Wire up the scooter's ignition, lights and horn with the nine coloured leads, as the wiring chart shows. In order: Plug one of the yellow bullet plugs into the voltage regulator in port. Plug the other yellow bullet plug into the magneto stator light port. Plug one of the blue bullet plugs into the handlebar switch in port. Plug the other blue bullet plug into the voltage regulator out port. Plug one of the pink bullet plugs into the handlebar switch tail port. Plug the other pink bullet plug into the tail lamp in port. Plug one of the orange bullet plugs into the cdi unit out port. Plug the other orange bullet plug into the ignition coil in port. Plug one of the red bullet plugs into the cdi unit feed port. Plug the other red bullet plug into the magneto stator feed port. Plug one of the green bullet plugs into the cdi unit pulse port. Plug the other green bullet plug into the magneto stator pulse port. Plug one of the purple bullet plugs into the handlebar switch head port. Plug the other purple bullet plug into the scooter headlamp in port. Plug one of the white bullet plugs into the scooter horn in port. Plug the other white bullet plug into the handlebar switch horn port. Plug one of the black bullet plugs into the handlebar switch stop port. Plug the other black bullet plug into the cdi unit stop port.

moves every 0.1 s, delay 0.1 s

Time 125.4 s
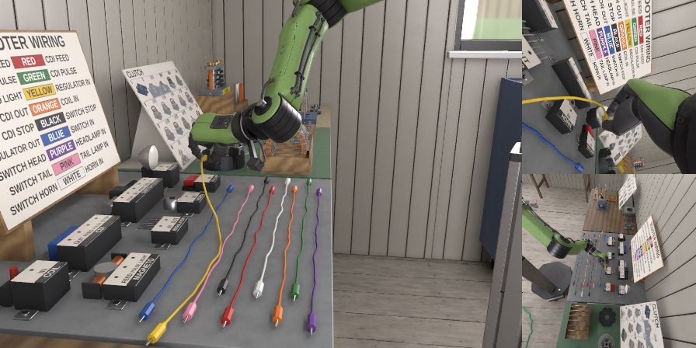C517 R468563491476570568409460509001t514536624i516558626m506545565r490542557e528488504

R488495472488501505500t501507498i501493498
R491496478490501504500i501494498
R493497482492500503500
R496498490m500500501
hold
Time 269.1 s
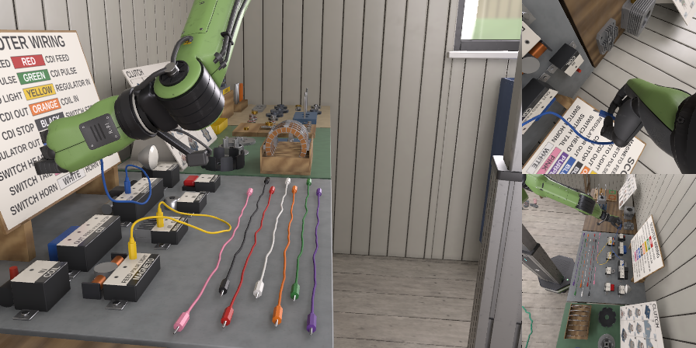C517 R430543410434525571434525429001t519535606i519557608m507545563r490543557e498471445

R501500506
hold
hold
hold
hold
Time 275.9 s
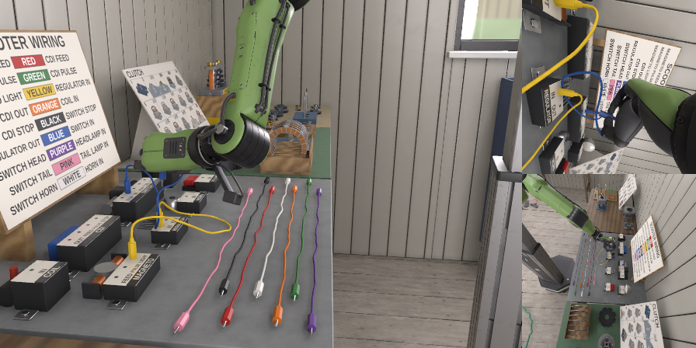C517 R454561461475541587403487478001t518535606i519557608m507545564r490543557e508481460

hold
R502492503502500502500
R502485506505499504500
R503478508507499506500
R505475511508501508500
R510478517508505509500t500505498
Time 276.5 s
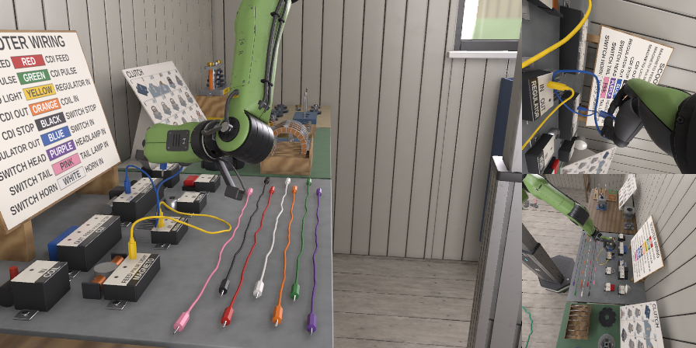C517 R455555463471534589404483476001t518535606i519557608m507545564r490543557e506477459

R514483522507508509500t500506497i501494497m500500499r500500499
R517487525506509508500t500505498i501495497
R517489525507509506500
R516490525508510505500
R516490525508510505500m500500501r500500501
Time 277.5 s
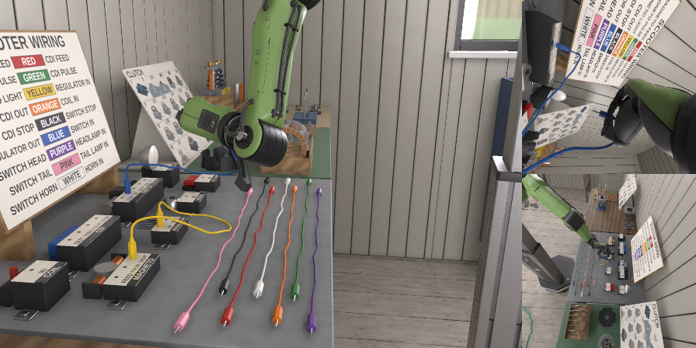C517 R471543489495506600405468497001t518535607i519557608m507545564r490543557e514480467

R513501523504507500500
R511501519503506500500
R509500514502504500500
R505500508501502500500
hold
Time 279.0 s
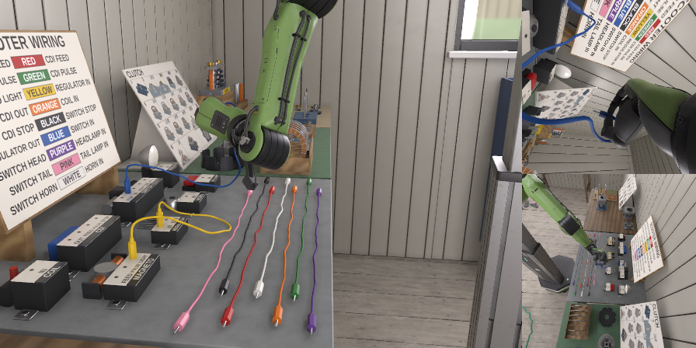C517 R477544501506499600406467505001t518535607i519557608m507545564r490543557e518483470

B500500553
B500500549
B500500536
B500500516
R501500503
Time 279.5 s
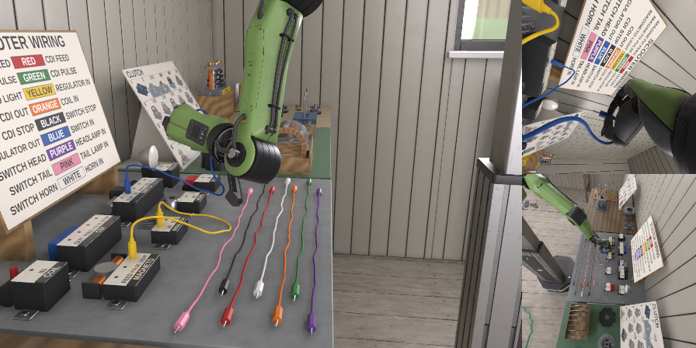C517 R465543475489498599406467489001t518535607i519557608m507545564r490543557e511483452

hold
hold
hold
hold
hold
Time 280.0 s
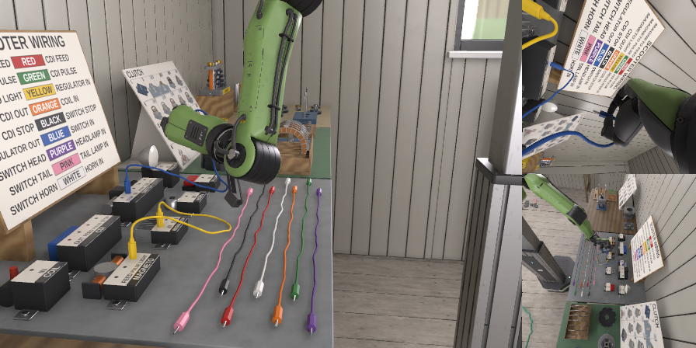C517 R465543475489499599406467489001t518535607i519557608m507545564r490543557e511483452

hold
hold
hold
hold
hold
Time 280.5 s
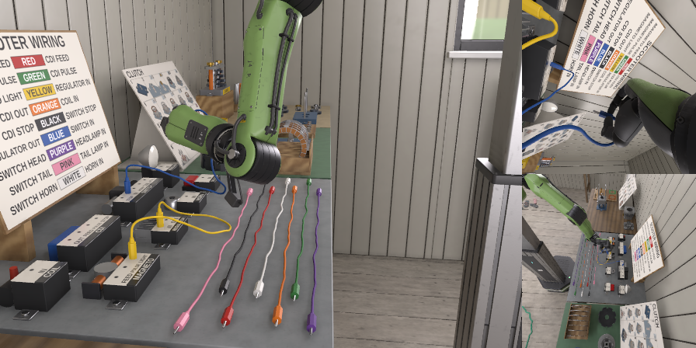C517 R465543475489499599406467489001t518535607i519557608m507545564r490543557e511483452

hold
hold
hold
R504502507500502500500
R508504514500503500500
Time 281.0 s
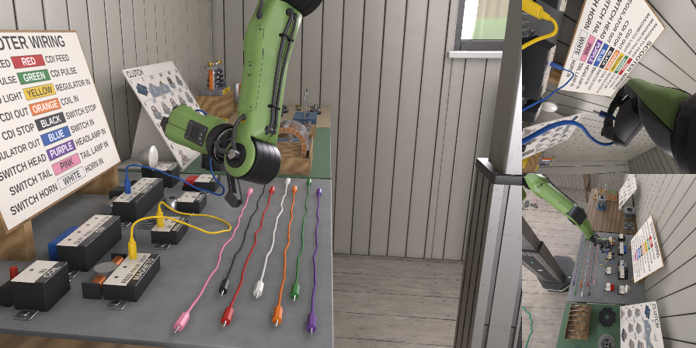C517 R465543475489499599406467489001t518535607i519557608m507545564r490543557e511483452

R512507520500504500500
R514508524500505499500
R515509526500506498500
R515509526501506497500
R515509526500505497500
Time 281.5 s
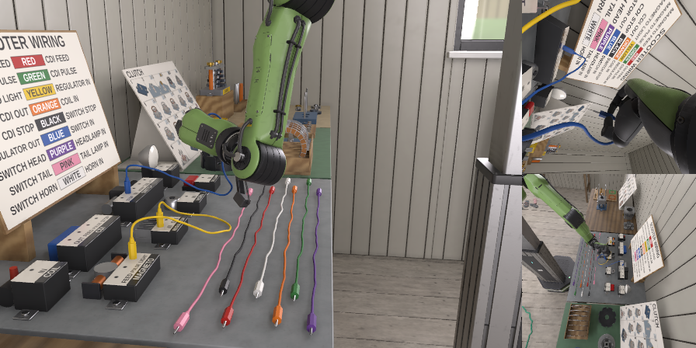C517 R471547486497498600405468497001t518535607i519557608m507545564r490543557e515486457

R514511525499505497500
R512514524497504496500
R510519521495502494500
R509522518493501493500
R507524515491500494500
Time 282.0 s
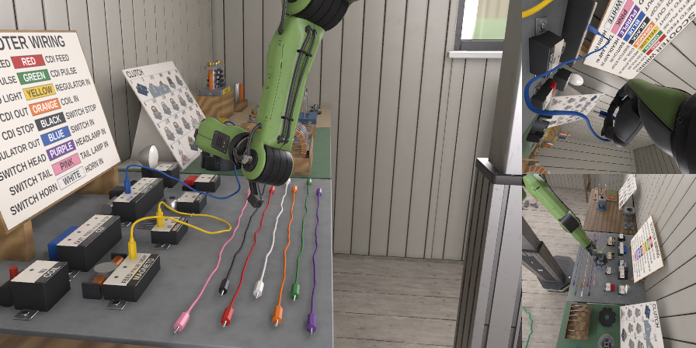C517 R478554499505501600403476505001t518535607i519557608m507545564r490543557e522489462

R504525507490499494500
R500523498490497494500t500506497i501494497m500500499r500500499
R496519488490495494500i501495497
R494514481491495496500t500505498
R494511481493496497500
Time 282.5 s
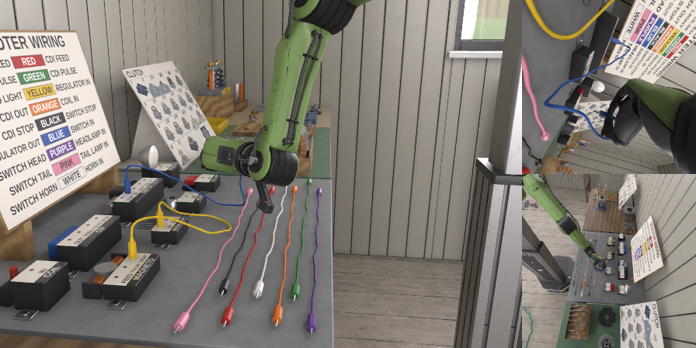C517 R479567501502518598401488504001t518535606i519557608m507545563r490543556e524490463

R495508486495497498500i500495497
R498504493497498499500r500500501
R500501497
hold
R500500500
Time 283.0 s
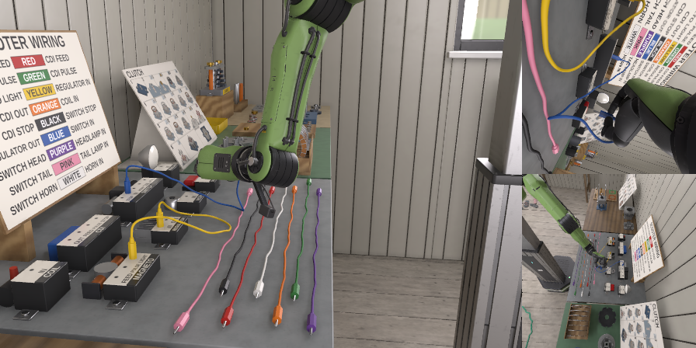C517 R477570494498526597400492500001t518535607i518557608m507545563r490543557e522489462

R499500499
R496500492499498499500
R492501484499497499500
R488501477499496498500
R486501473499495498500
R483500472498495498500
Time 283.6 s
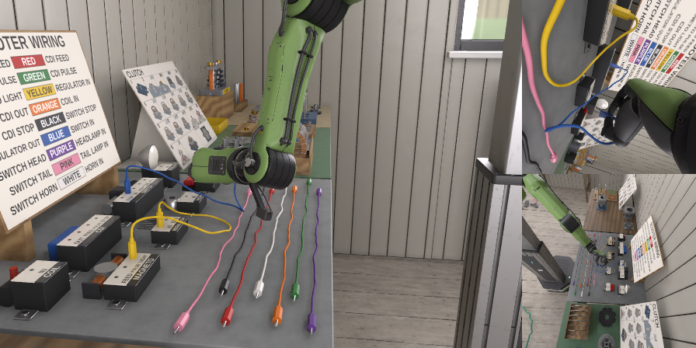C517 R473571488495527596400493497001t518535607i518557608m507545563r490543557e520489460

R480499473498494499500
R478497476498494499500
R477497477499493498500
R478498476499495499500
R479501474499497499500
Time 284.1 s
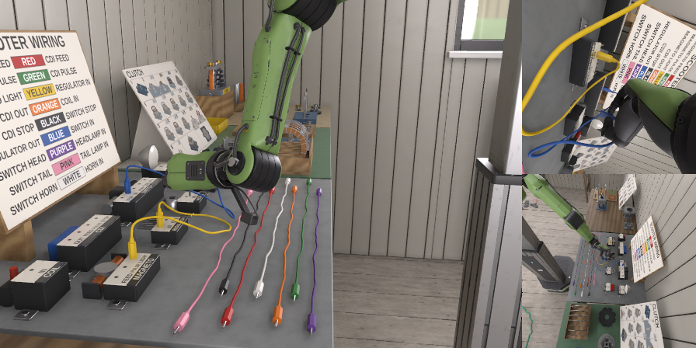C517 R462570474485530594401496486001t518535607i518557608m507545563r490543557e515488454

R483504474
R488507476500502499500
R494510482499503499500
R498510489499503498500
R501507495499502499500
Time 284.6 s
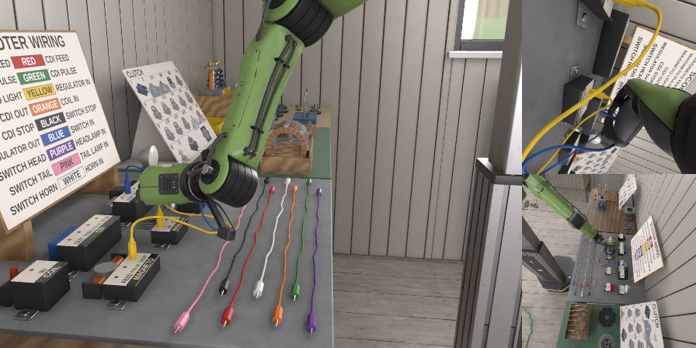C517 R455574462486531594401498486001t518535607i518557608m507545563r490543557e513495448

hold
hold
R500499500
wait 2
R500501500499500500500
R499502500499501501500
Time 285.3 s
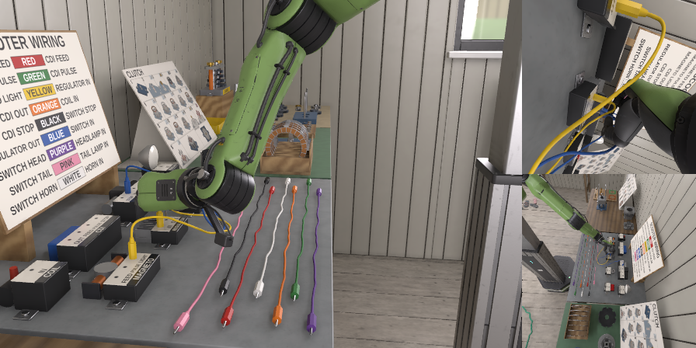C517 R455575460488532594401499488001t518535607i518557608m507545563r490543557e514497447

R500503500499502501500
R500503500
R500503500500502500500
R500504499500503500500
hold
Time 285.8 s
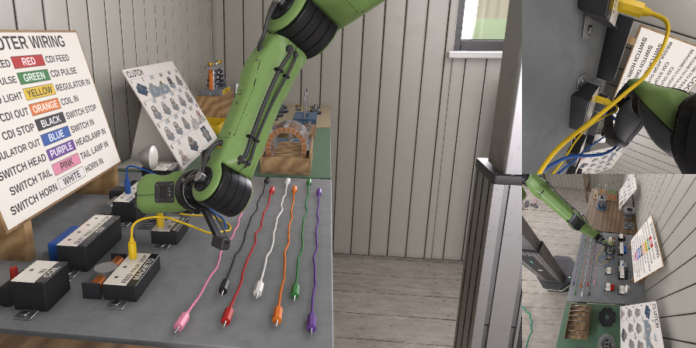C517 R454577460490534594400498491001t518535607i518557608m507545563r490543557e515499446

R501501500
hold
hold
R500502500500501500500m500500501
R500504501500503500500t500506497i501494497r500500499
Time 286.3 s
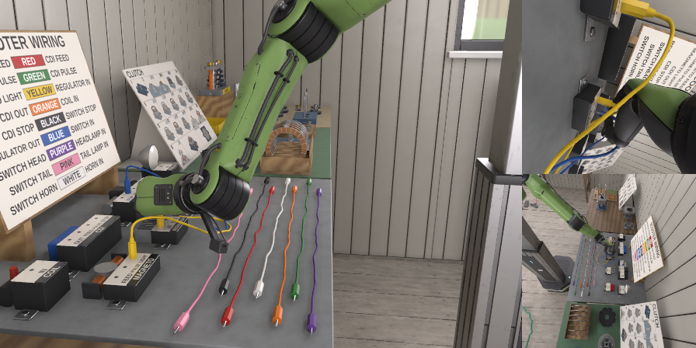C517 R455578460492534594400498492001t518535607i518557608m507545563r490543557e515500445

R500505501500504500500m499500500
R500506500500504500500t501508496i501492496m500500499
R500503500500501500500t502509496i502491495
R500500500500498499500t502510495i502490494
Rt502511494i502489493
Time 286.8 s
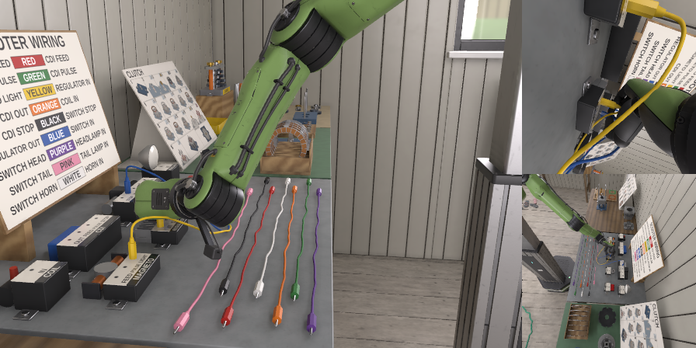C517 R455579460497534594400498498000t516536606i518557609m506545563r490543556e516503443

Rt502512494i502488493
hold
R500499500
hold
Rt502508496i502492495m500499503r500499502
Rt501501499i500500497m500498507r500497506
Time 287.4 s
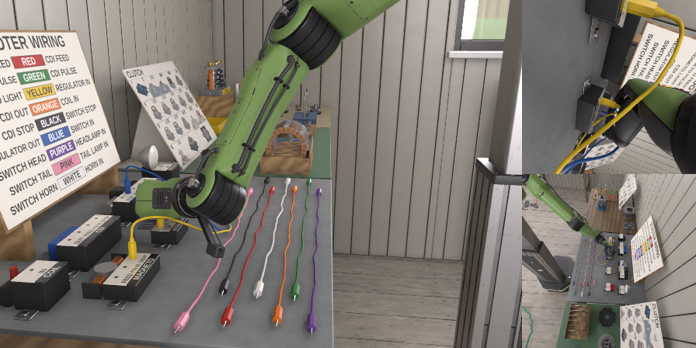C517 R455579460495534594400498496000t517536606i518557609m507545562r490543556e516502444

Rt501496500i499505499m500500508r500499507
Rt501495500i499506499m500501508r500499506
Rt500495501i499505501m500500507r500499505
Rm500500506
Rt500499500m499501505
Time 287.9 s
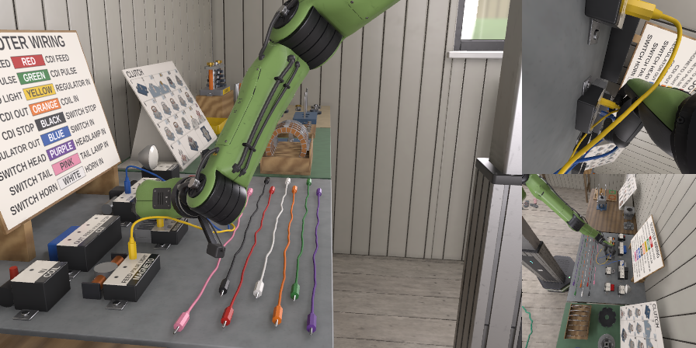C517 R455579460495534594400498496007t518531606i518563608m507543572r490541565e516502444

Ri500499500m499501504
hold
hold
R499500502m500501501
R498500504500499499500t500504500i501495500m500501499
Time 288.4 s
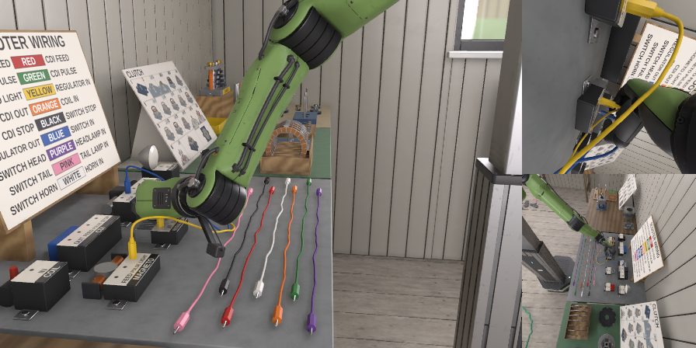C517 R455579460495534594400498496008t518530606i518564608m506543577r490540566e516502444

Rt500505500m500500498
Ri501494500
Rt500499500i500494500
Ri500499499
Rt501507496i502492495m500500498r500500498
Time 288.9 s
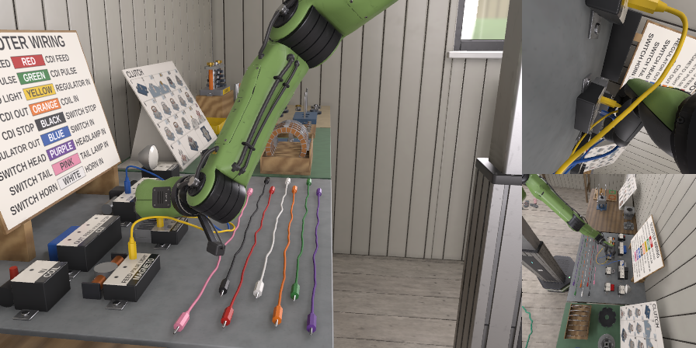C517 R454579461495533594400499495002t518532607i518557609m506543574r490540566e516502444

Rt501516492i503486491m501500497r500500497
Rt502519489i503482488m501500497r500500497
Rt502518490m500500497r500500497
R500502500500502500500m500500497r500500497
R501504499500504500500t502518490m500500497r500500497
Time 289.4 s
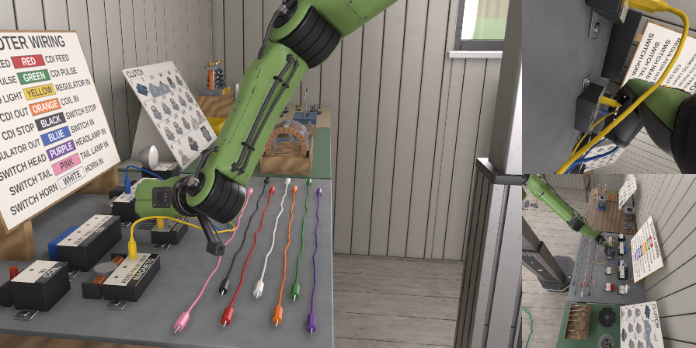C517 R454579462495533594400499495000t518535605i519556607m506543570r490540562e516502444

R501506499500505500500m500500497r500500497
R501508499500505499500
R502510499500505499500m500500497r500501498
R502512499499506499500
R502512500499506499500
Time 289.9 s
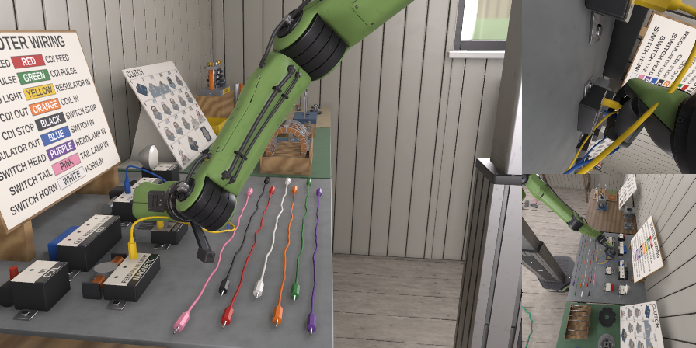C517 R455581462504533594400498505000t514537604i519556607m506543567r490541558e517506440

R502512499499505498500t507516492m500500497r500501498
hold
hold
Rm501501499r500501499
hold
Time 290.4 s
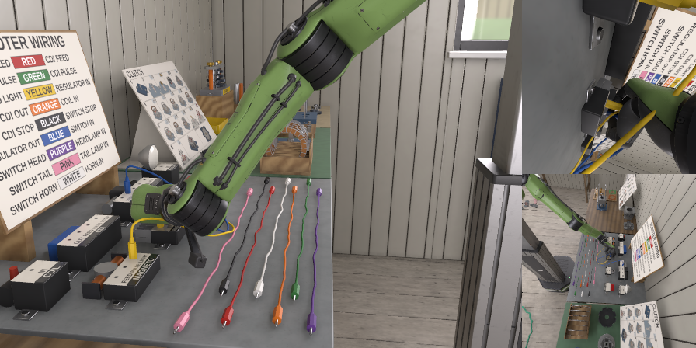C517 R455582462509534594401496511000t511537604i519556607m505543564r490542556e517510435

hold
R504508499501499497500
R505508500m501502499
R495505500500500499500
hold
R496504499
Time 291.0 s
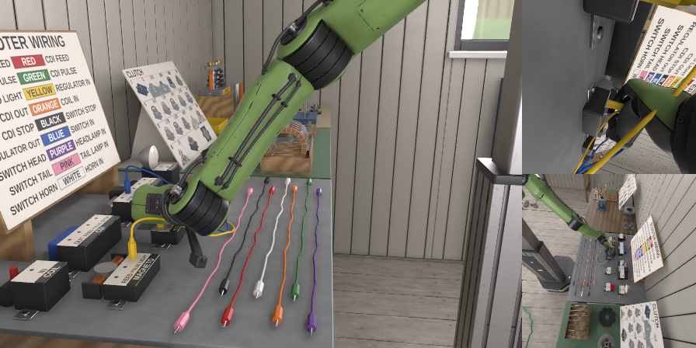C517 R455582462508536593401495511000t511536604i519555606m505544562r490543555e517510435

hold
hold
R497502499501497497500
R497500499501495497500i503484490
R497499499502496498500t508513493i502490494m501500502r500499503
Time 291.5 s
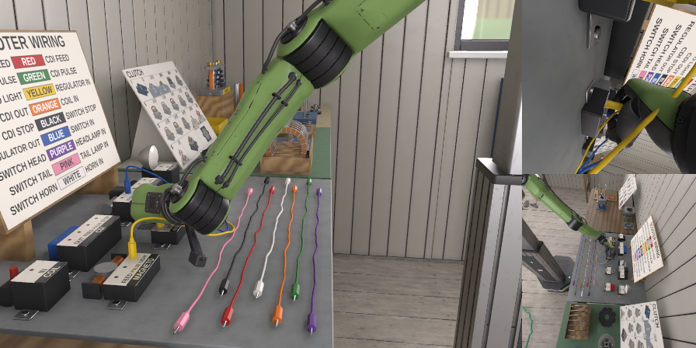C517 R454582462506536593400495508000t511535605i519554606m505545562r490543555e517509437

Rt506503499i500501499m501499507r500499506
Rt505496502i499508501m500500507r500499507
Rt505495502i499509501m500499506r500499506
Rt505496501i499507501m500500504r500499505
R498501501t504498499m501500505
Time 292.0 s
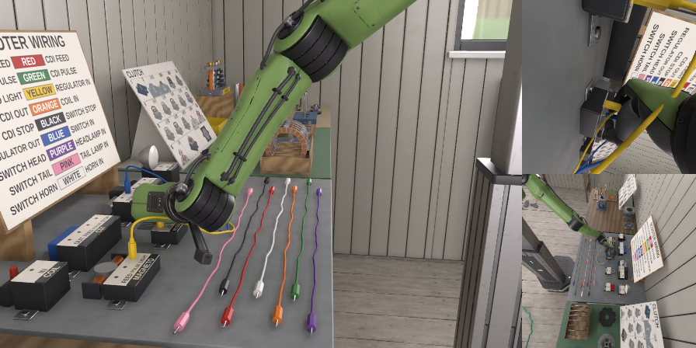C517 R454582462502536593400495504006t516531608i518561607m506544568r490541563e517507439

R499501501i499500500m501500506
Ri500499500m501501507
Rt501501498m501501507
Rm501502508
Rm500502508
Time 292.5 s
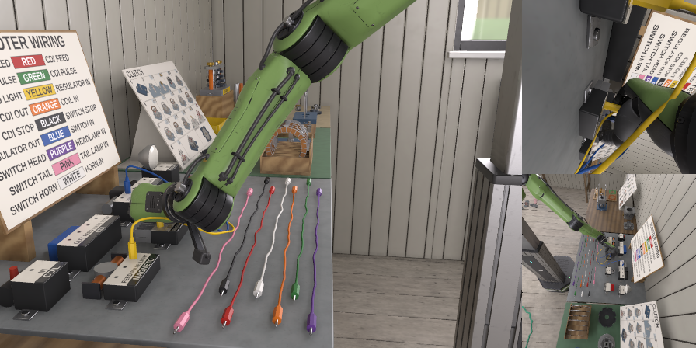C517 R453582461503536593400496504009t519529607i518564608m506542571r490540566e517507439

Rt500502499m500503508
Rm500503508
R499501502t500502499
R501496501502496498500t500502499
R502491500503493498500t499501499i500496500m501501503
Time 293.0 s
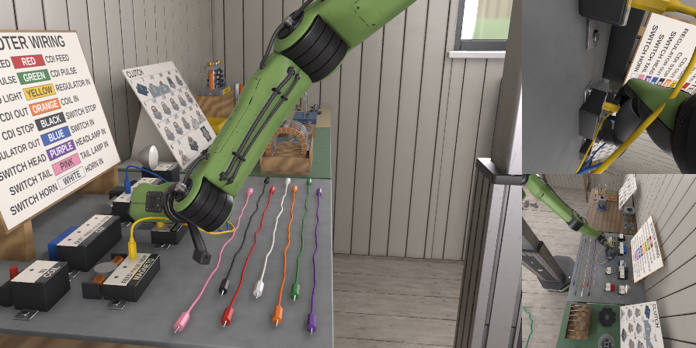C517 R454582461502536593400495504009t519529606i518564608m506543575r490540566e517507439

R502492501t499500500i501495500m500500499
R501495501502499499500t499499501i501495500m500500496
Ri500495500m500500497
Ri500495500
Ri501495500
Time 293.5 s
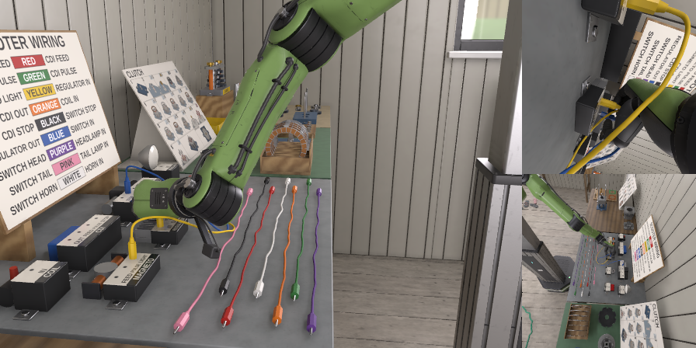C517 R454579461496534594400497497006t518530606i519558608m506544575r490540566e516503443

Ri501495500
Rt500504499i500497498
Rt501512495i502491493m500500497r500500498
Rt502519491i503485489r500500497
Rt502520489i504482488m500500497r500500497
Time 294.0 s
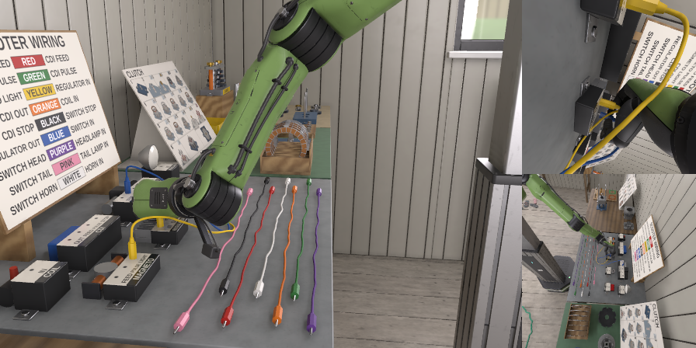C517 R454579461497534594400497497001t518532606i519554608m507544574r490541565e516503443

R501499500500500500500m500500497r500500497
R501500501i504481486m500500497r500500497
R500502501500502500500t502520488i504480486m500500497r500500497
R501505501500505500500m500500497r500500497
R501507500500506500500
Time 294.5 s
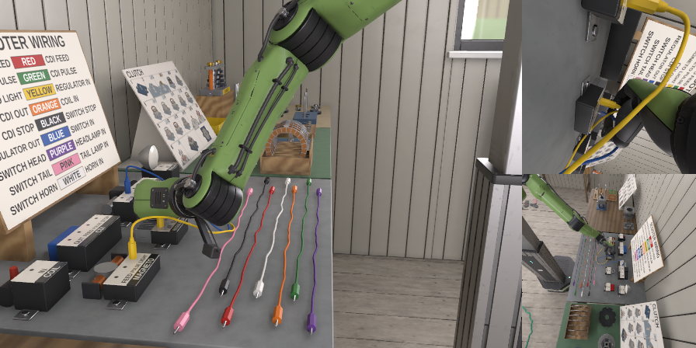C517 R454579461498533594400497498000t517534607i519554609m507544569r490541560e516503443

R501509500500505499500m500500497r500501498
R501511501499506499500
R502512501499507499500
R502513501499507499500m500500497r500501499
R503513501499506498500
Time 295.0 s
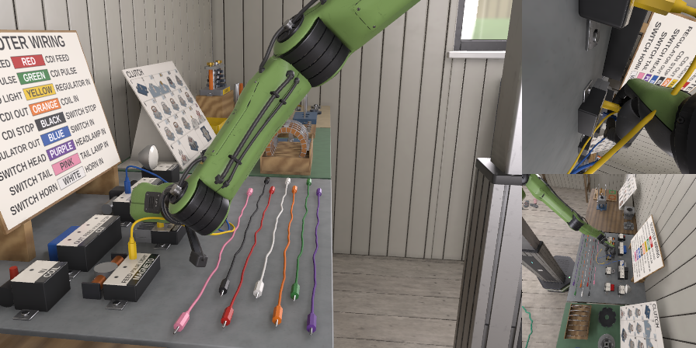C517 R454581461508533594401496510000t513535606i519554609m506544566r490542557e517509436

R503512501499504498500
hold
hold
R495505501500500499500
R494505501500500499500
